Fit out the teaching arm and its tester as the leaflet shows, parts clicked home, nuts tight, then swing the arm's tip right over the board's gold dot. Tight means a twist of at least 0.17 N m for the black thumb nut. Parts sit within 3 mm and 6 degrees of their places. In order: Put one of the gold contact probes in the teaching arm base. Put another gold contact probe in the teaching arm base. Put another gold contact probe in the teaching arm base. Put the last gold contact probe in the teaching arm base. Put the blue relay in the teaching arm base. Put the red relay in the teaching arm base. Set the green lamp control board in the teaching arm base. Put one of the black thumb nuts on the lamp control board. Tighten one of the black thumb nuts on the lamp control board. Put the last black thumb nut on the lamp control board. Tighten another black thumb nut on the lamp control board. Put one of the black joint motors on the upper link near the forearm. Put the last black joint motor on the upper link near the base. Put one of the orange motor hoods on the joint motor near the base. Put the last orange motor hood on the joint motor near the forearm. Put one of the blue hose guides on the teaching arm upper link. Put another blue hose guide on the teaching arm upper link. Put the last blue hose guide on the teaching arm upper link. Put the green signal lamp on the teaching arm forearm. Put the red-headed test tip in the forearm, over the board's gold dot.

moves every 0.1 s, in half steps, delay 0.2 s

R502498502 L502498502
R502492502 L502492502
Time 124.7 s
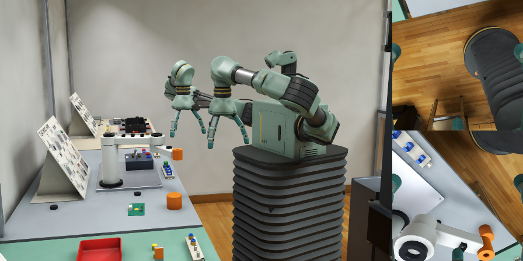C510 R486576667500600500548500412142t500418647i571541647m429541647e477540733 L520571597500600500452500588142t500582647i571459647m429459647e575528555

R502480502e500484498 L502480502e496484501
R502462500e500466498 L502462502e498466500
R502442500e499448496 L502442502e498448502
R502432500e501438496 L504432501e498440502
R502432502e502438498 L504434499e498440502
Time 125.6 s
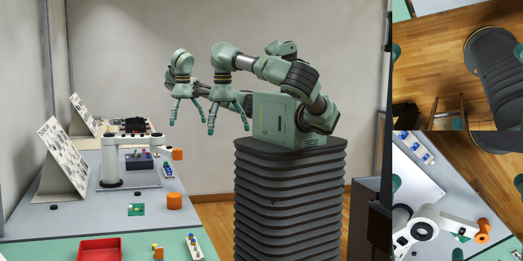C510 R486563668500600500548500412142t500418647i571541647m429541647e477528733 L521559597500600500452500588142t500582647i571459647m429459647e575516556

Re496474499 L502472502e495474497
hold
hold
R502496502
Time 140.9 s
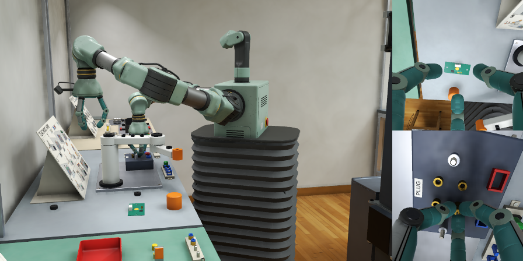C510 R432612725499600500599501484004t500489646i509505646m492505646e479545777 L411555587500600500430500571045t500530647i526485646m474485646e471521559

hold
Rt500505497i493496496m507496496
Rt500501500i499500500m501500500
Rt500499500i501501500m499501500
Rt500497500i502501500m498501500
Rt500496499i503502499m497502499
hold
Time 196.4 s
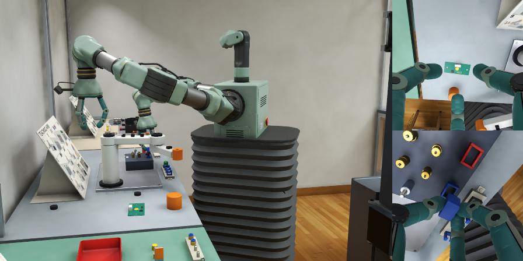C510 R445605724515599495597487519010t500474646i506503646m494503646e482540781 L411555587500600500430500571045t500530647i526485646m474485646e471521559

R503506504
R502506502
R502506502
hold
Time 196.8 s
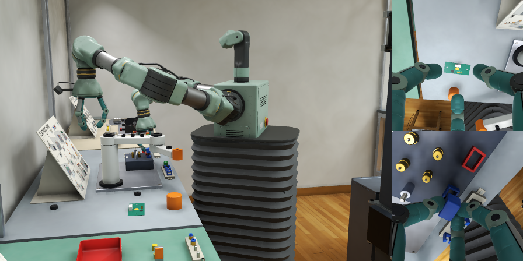C510 R444607725516599495597485520010t500474646i506503646m494503646e482540781 L411555587500600500430500571045t500530647i526485646m474485646e471521559

R500500502
R499498504
R499498504
R499498506
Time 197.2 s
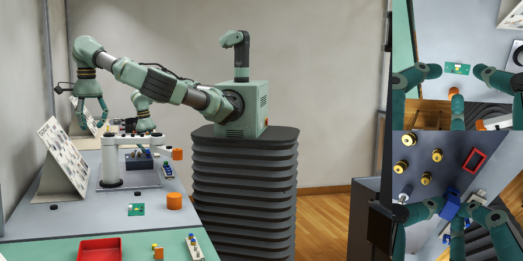C510 R444608725516599495597485520010t500474646i506503646m494503646e481541780 L411555587500600500430500571045t500530647i526485646m474485646e471521559

R501500504501500504500
R503500504501500508500
R506502501504500513500
R508504501505500517500
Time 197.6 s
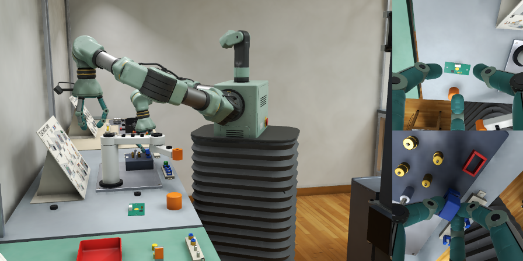C510 R444608725516599495597485520010t500474646i505503646m494503646e481541781 L411555587500600500430500571045t500530647i526485646m474485646e471521559

R510506498508500521500
R512506498508500521500
R510508496
R508508499
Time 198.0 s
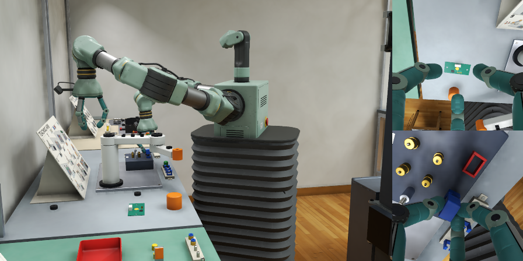C510 R444608725508600497598493520009t500474646i505503646m494503646e483541782 L411555587500600500430500571045t500530647i526485646m474485646e471521559

hold
hold
R504506501500500500500
hold
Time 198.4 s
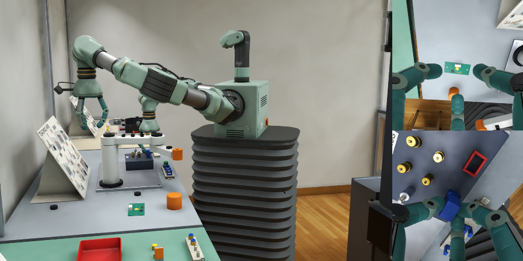C510 R445609725501600500598499520009t500474646i505503646m494503646e483541783 L411555587500600500430500571045t500530647i526485646m474485646e471521559

hold
hold
R504510501
R504514501
R504518501
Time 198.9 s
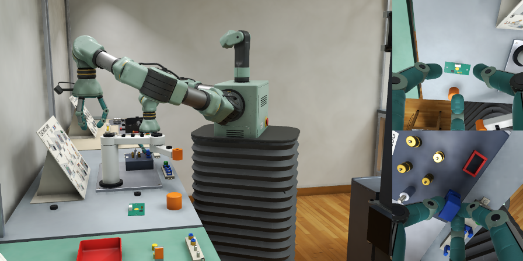C510 R445609725501600500598499520009t500474646i505503646m494503646e483541783 L411555587500600500430500571045t500530647i526485646m474485646e471521559

R504520501
R504520501
hold
hold
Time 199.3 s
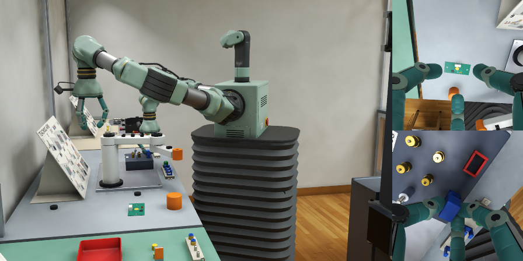C510 R445610725500600500598500520009t500475646i505503646m495503646e483542783 L411555587500600500430500571045t500530647i526485646m474485646e471521559

hold
R502500502
R502492502
R502490502
hold
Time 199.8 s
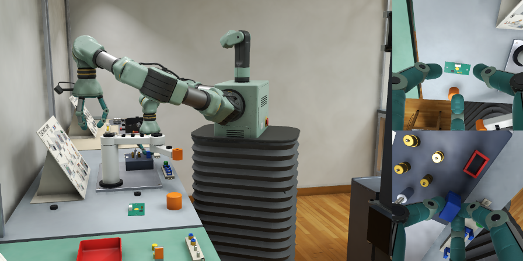C510 R445611725500600500598500520009t500475646i505503646m494504646e483542783 L411555587500600500430500571045t500530647i526485646m474485646e471521559

Ri485491489
hold
hold
Rt500507497i492495495m508495495
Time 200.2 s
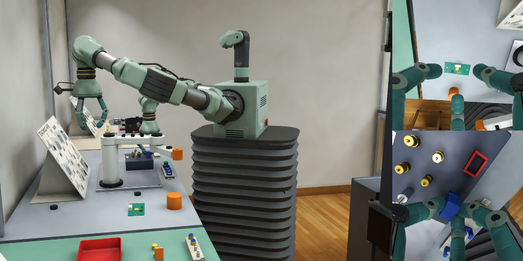C510 R445610725502600500598499520010t500475646i505504646m494504646e483542783 L411555587500600500430500571045t500530647i526485646m474485646e471521559

Rt500501500i500500501m501500500
R504496501t500499500i501501500m499501500
Rt500498500i502501500m498501500
Rt500497499i503501499m497501499
R502498502t500492500i510505500m490505500
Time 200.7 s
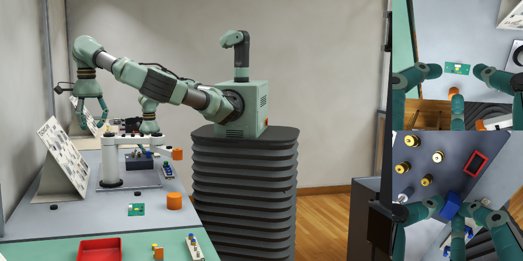C510 R445610725502600500598499520014t500473647i507505647m493505647e483541783 L411555587500600500430500571045t500530647i526485646m474485646e471521559

Rt500487500i520511500m481511500
Rt500491500m482510500
Rt500498500i513507500m488507500
Rt500504500
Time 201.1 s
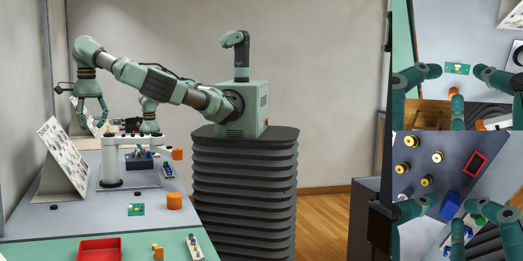C510 R445610725501600500598499520039t500462647i519511647m480511646e483541783 L411555587500600500430500571045t500530647i526485646m474485646e471521559

Rt500506500
Rt500505500
hold
R504500501
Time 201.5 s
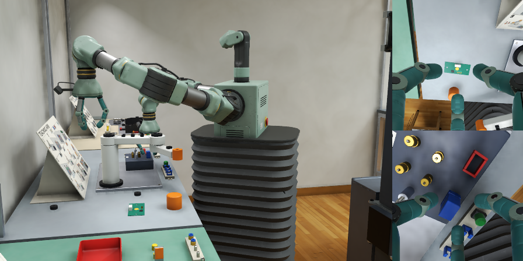C510 R445610725501600500598499520050t500465647i528516647m472516646e483541783 L411555587500600500430500571045t500530647i526485646m474485646e471521559

R504496501
R502490502
R502478502
R502466500
R500464510t500497500i503502500m497502500
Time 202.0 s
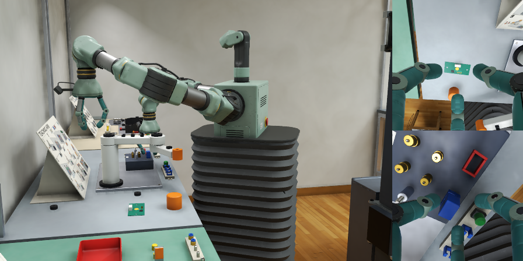C510 R445610725502600500598499520049t500467647i528516647m472516646e483541783 L411555587500600500430500571045t500530647i526485646m474485646e471521559

R497470529
R491482564i502501500
R483492602
R476502636
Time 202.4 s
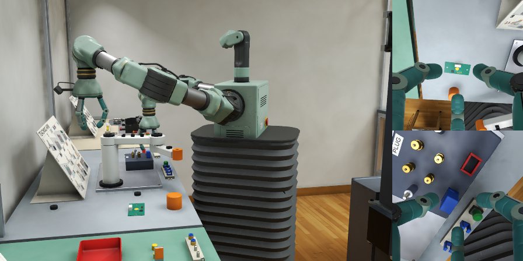C510 R445605727501600500598499520054t500465647i531518647m470518646e484538784 L411555587500600500430500571045t500530647i526485646m474485646e471521559

R472508657500502502500
R472514667
R470518671
R470522671
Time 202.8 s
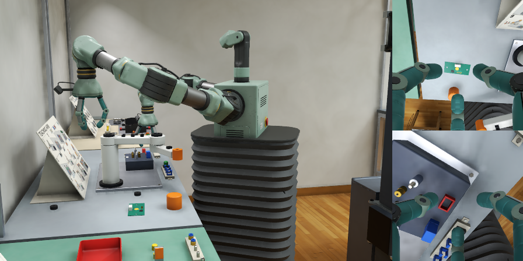C510 R441605747501600500598499519055t500464647i531518647m469518646e491537793 L411555587500600500430500571045t500530647i526485646m474485646e471521559

R470526671500500502500
R472530667
R474536659
R480538633500502502500
